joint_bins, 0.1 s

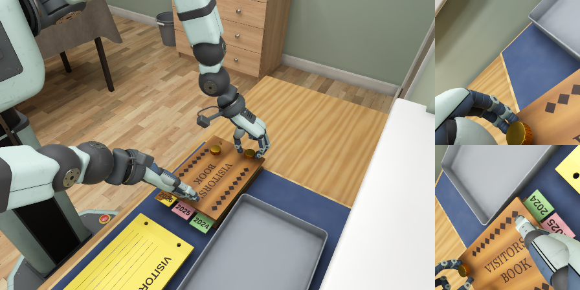R joints 92 8 58 106 7 28 79, 435 179 145, 19 98 -3, 33 -9 -94, 26, tips 47 87 62, 22 121 81, 4 129 86, -15 121 82. L joints 123 15 -14 113 -6 28 -4, 489 343 71, 0 -1 -100, -96 -26 0, 32, tips 13 -17 104, 20 -62 105, 6 -62 106, -9 -33 55. Torso joints 731. Base. Camera 717 -154 595, -40 61 -68, 84 55 1

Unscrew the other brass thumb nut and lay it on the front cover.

128 128 128 128 128 128 128 90 128 128 128 128 128 128 128 128 128 128 128 128 128 128 128 128 128 128 128 101 128 128 128 128 128 128 128 128 128 128 128 128 128 128 128 128
